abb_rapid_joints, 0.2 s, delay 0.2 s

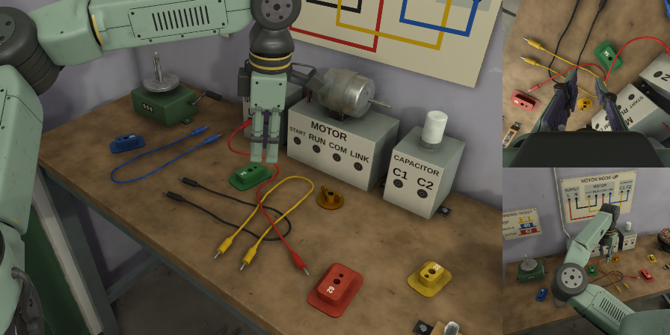R joints -70 115 81 97 65 99 7, 684 155 121, -5 4 -100, 59 81 0, 30. Torso joints 545. Base. Camera 332 -355 549, 42 67 -61, 83 -55 -3
MoveAbsJ [-70.2,114.6,81.1,96.7,65.0,98.6,6.9], vmax, fine, tool0;
g_MoveTo 30.4;
Set_torso [544.8];
Set_base [0.0,0.0,0.0];

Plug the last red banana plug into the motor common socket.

MoveAbsJ [-67.8,114.3,79.4,101.5,60.7,97.8,-47.7], vmax, fine, tool0;
Set_base [-0.1,0.0,0.0];
